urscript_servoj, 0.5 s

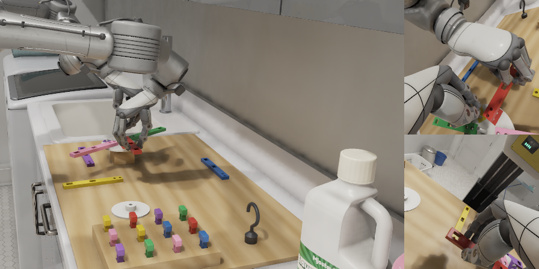R joints 77 39 -79 93 120 -93 -109, 536 -103 109, -2 0 -100, -100 5 2, 17, tips 15 32 134, 25 65 135, 7 65 135, -11 47 60. L joints 77 46 -93 126 34 -63 84, 558 5 138, 0 0 -100, -87 50 0, 0, tips 17 -44 134, 25 -54 135, 7 -53 134, -11 -45 65. Torso joints 888. Base. Camera 146 -1330 541, 42 86 -30, 90 -42 4
servoj([1.3490, 0.6748, -1.3708, 1.6213, 2.0970, -1.6286, -1.9069]) # right
rq_move(213) # right
set_thumb([0.015, 0.032, 0.134]) # right
set_index([0.025, 0.065, 0.135]) # right
set_middle([0.007, 0.065, 0.135]) # right
set_ring([-0.011, 0.047, 0.060]) # right
servoj([1.3492, 0.7961, -1.6231, 2.1998, 0.5964, -1.1012, 1.4606]) # left
rq_move(255) # left
set_thumb([0.017, -0.044, 0.134]) # left
set_index([0.025, -0.054, 0.135]) # left
set_middle([0.007, -0.053, 0.134]) # left
set_ring([-0.011, -0.045, 0.065]) # left
set_torso([0.888])
set_base([0.000, 0.000, 0.0000])

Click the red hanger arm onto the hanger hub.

servoj([1.3471, 0.6772, -1.3710, 1.6233, 2.0959, -1.6276, -1.9074]) # right
rq_move(250) # right
set_thumb([0.014, 0.047, 0.130]) # right
set_index([0.024, 0.058, 0.133]) # right
set_middle([0.006, 0.056, 0.132]) # right
servoj([1.3487, 0.7976, -1.6228, 2.2003, 0.5957, -1.0999, 1.4601]) # left
set_thumb([0.018, -0.046, 0.133]) # left
set_index([0.025, -0.052, 0.135]) # left
set_middle([0.006, -0.053, 0.134]) # left
set_ring([-0.011, -0.044, 0.065]) # left
set_base([0.000, 0.000, -0.0002])
